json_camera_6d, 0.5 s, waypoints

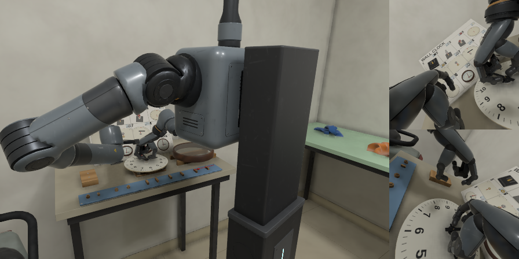R -226 139 1104, -1 96 27, -100 -4 7, 4, tips 16 30 106, 25 57 108, 6 45 64, -14 43 57. L -343 111 1029, -15 78 60, 34 61 -71, 26, tips 17 -17 108, 27 -75 109, 6 -43 74, -13 -40 67. Base. Camera 483, 1 -96 -27
{"right": {"position": [-0.226, 0.139, 1.104], "rotation": [-0.081, 0.273, -0.959, -0.997, -0.036, 0.074], "gripper": 0.004, "thumb": [0.016, 0.030, 0.106], "index": [0.025, 0.057, 0.108], "middle": [0.006, 0.045, 0.064], "ring": [-0.014, 0.043, 0.057]}, "left": {"position": [-0.343, 0.111, 1.029], "rotation": [0.927, -0.097, 0.362, 0.342, 0.613, -0.712], "gripper": 0.026, "thumb": [0.017, -0.017, 0.108], "index": [0.027, -0.075, 0.109], "middle": [0.006, -0.043, 0.074], "ring": [-0.013, -0.040, 0.067]}, "base": [0.000, 0.000, 0.000]}

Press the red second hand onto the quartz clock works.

{"right": {"position": [-0.217, 0.126, 1.099], "rotation": [-0.133, 0.274, -0.952, -0.990, -0.083, 0.114], "gripper": 0.005, "thumb": [0.016, 0.030, 0.107], "index": [0.025, 0.062, 0.109], "middle": [0.006, 0.045, 0.070], "ring": [-0.014, 0.041, 0.062]}, "left": {"position": [-0.343, 0.111, 1.029], "rotation": [0.927, -0.097, 0.362, 0.342, 0.613, -0.712], "gripper": 0.026, "thumb": [0.017, -0.016, 0.107], "index": [0.026, -0.075, 0.109], "middle": [0.006, -0.043, 0.074], "ring": [-0.013, -0.041, 0.066]}, "base": [0.000, 0.000, -0.001]}
